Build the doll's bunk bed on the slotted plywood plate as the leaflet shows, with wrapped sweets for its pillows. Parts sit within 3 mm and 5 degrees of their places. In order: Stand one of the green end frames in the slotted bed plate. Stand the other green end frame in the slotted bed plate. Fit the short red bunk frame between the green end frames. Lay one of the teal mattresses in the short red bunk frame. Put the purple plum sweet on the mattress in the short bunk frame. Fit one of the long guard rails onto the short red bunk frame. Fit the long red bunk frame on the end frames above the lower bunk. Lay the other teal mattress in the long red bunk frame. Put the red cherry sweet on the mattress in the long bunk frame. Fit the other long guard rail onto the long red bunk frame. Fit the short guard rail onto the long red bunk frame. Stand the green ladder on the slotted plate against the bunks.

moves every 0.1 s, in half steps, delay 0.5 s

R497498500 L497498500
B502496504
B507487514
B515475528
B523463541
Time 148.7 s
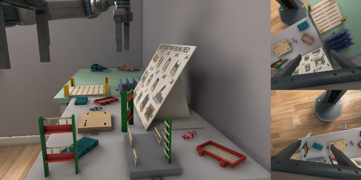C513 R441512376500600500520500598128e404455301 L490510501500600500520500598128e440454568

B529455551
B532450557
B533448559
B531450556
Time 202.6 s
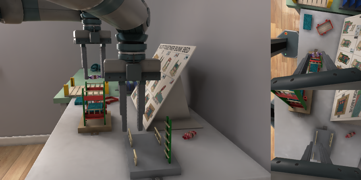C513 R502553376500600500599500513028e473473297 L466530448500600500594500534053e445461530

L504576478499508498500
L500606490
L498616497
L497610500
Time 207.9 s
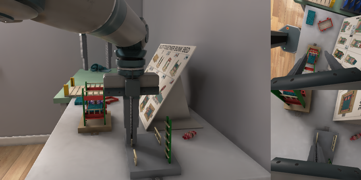C513 R501561377500600501599500513003e473479298 L470526446500600500580500560076e447456527

R461418572 L502536548500448500500
R451422589 L501536549502448499500
R444424604 L499536547500448500500e473514527
R439426610 L499536547500450500500e473518527
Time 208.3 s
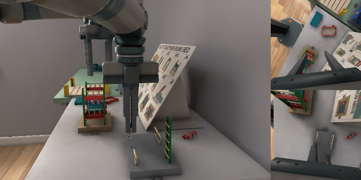C513 R500549380500600501599500513003e474473298 L471532454500600500560500580076e442460533

R438426613 L501534546500450500500e471516528
R439428610 L499534547500448500500
R442440601 L501536546502448499500
R449456591 L501534546502448499500
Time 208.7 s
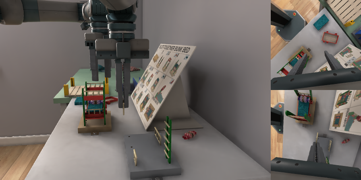C513 R493537394500600500599500513003e478466308 L471538461500600500534500594076e438464538

R460486571500500500500 L503534545502448499500
R470522551 L501534546500448500500
R479562530 L500536544500448500500
R489592515 L501534546500448500500
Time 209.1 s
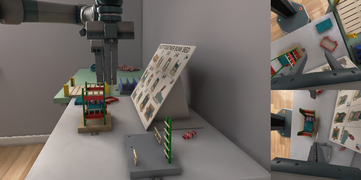C513 R485527410500600500599500513003e482459325 L472543468500600500509500600076e433466543

R496600505 L500536544500448500500
R497594500 L503534545500448500500
R497572500 L502534543502450499500
R496550498 L499532540502454499500
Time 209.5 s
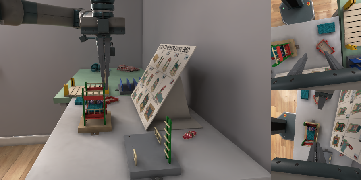C513 R479530420500600499599500513003e484459335 L472550477500600500477500597076e428470547

R498528497 L500526534502462499500e482506513
Re500506500 L500520527500470500500e485504511
L500514520500476500500
R499498498 L499508516500482500500
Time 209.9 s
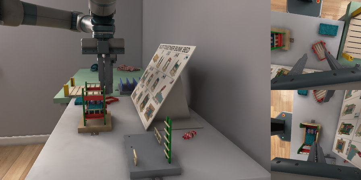C513 R479545421500600500599500513003e484469336 L473556484500600500450500587076e423474551

L499506508500488500500
hold
hold
hold
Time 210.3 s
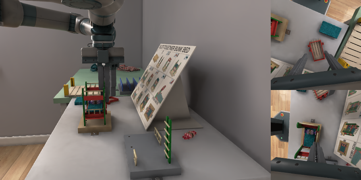C513 R479547421500600500599500513003e484471336 L473559489500600500437500578076e420475553

hold
hold
hold
R498498497 L498496494
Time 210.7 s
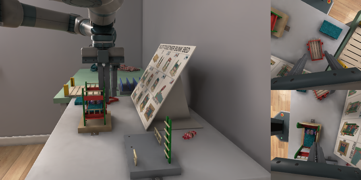C513 R479547421500600500599500513003e484471336 L473560490500600500433500574076e419475553

hold
R499498496
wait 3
R497500500
R497502500
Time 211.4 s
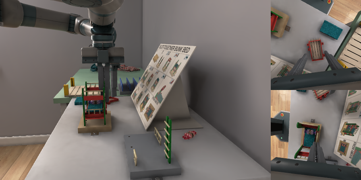C513 R479547421500600500599500513003e484471336 L473560489500600500433500574076e419475553

R497504500
R499504498
R499504498
R498504497
R498504497
R498504497
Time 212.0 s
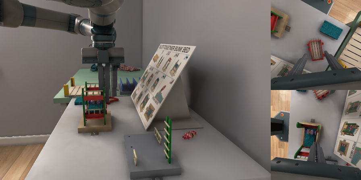C513 R479548421500600500599500513003e484471336 L473560489500600500433500574076e419475553

hold
hold
hold
R499504498500500500505 L496510501
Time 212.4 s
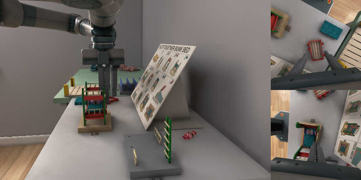C513 R479549421500600500599500513003e484472336 L473560489500600500433500574076e419475553

R499508498 L494520502502500499500
R499510498 L493532500
R497510500 L494536499
L497532500
L497524500
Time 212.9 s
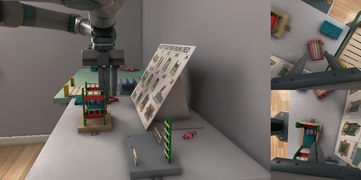C513 R479549420500600500599500513003e484472336 L473560489500600500433500574076e419475553

hold
hold
hold
R499498498502500499511 L498498497500500500495
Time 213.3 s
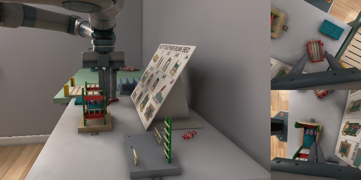C513 R479551421500600500599500513003e484473336 L472565490500600500433500574076e419478553

hold
hold
R499498498500500500500 L499498498500500500495
hold
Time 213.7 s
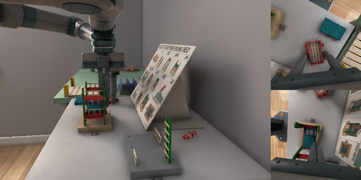C513 R479551421500600500599500513003e484473336 L472568490500600500433500574076e419479553

L499498498500500500495
hold
L499498498500500500495
R498498497
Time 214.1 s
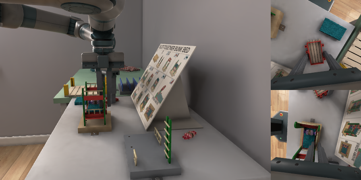C513 R479551421500600500599500513014e484473336 L472568490500600500433500574066e419479553

L499498498500500500495
hold
hold
R499496498 L499494498
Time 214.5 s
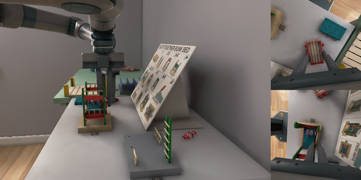C513 R479551421500600500599500513014e484473336 L472568490500600500433500574058e419479553

R499482498 L499480498
R499460498 L499458498
R499428498 L498426497
R498402497 L498398497e500454503
R505390494 L497386492500504500500e503446500
R516394491503502500500 L496384488500510500500e507442500
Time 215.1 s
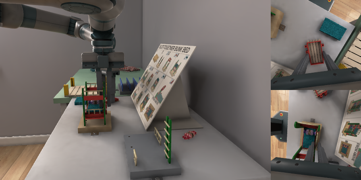C513 R479551421500600500599500513014e484473336 L472567490500600500433500574058e419479553

R536420482506504501500 L497400475500522500500
R556446475510508503540 L499418464501534502500
R582474463514510502540 L499438454501544502500
R602496456516514501540 L498456450501548502500
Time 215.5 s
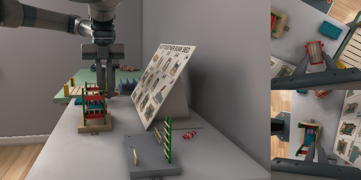C513 R479538421500600500599500513014e484465336 L472554490500600500433500575058e418473554

R616510449517516500518 L497468448500550500500
R623516449520516500500 L496476446500550500500
R626516446520516500500 L495480445500550500500
R628518445522516499500 L496482444500550500500
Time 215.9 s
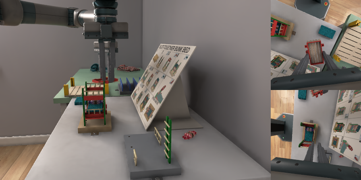C513 R487527418499600505600500510054e483460329 L472539485500600500446500584058e421466552

R630518444520516498500 L498482442500550500500
R631518445520516498500 L498482442500550500500
R623520449518516497500 L496482444500550500500
R615522452518514497500 L496482444500550500500e540490464
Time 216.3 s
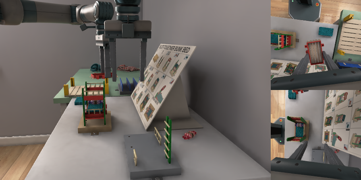C513 R506529410499599515600501501072e481465318 L472535477500600500471500596058e426464548

R597534460515512497500 L498482445500550500500e539484462
R578546468512512496500e497534502 L498482445500550500500
R554568479509508496500e499538506 L496482444500550500500
R534582485e500544510 L496482444497550500500
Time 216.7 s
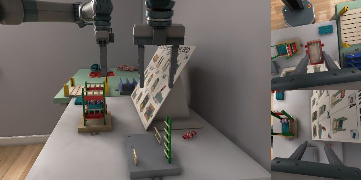C513 R527532401501597526600501493072e480471313 L472533468500600500499500600058e433463543

R515594494 L495484445498550501500
R506592498500502497500 L496484446498550501500
R500578500 L498482445500550500500
R499558498 L498484445500550500500
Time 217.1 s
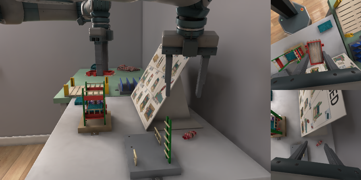C513 R542539395503594533599501486072e479476312 L472530459500600501527499596058e439460537

R497532500 L496482444499550498500
R497514500 L495482445500550500500
L495482445499550498500
L496482446500550500500
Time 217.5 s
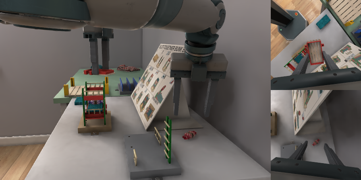C513 R544554394504594534599500486072e479484313 L471528450500600500552500585058e444459531

L498484445500550500500
L498484445500550500500
L498486445499550498500
L498488445499550498500
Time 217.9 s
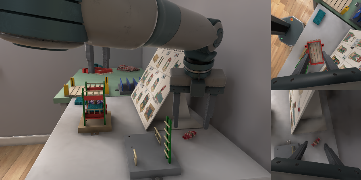C513 R544558394505594534599500485072e478486313 L471525441500600500574500567058e450458524

L496496446500548500500
L495508449500546500500e525502453
L497526458500538500500e521514460
L497542468499528498500
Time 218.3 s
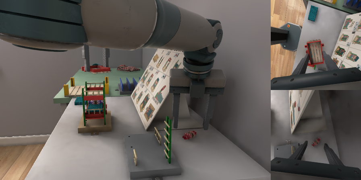C513 R544559394505594534599500485072e478486313 L471523433500600500590500544058e454457516

L496544481499516498500
L496538491
L499524498
hold
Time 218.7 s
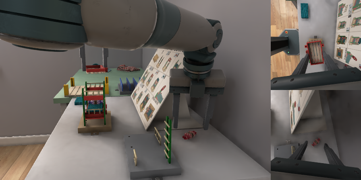C513 R544559394505594534599500485072e478486313 L470523425500600500597500522058e458457508

hold
L498500501500500500500
hold
hold
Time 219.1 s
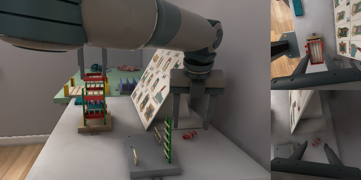C513 R544559394505594534599500485072e478486313 L470530422500600500599500513058e460461506

hold
hold
R497498502 L497498502
hold
hold
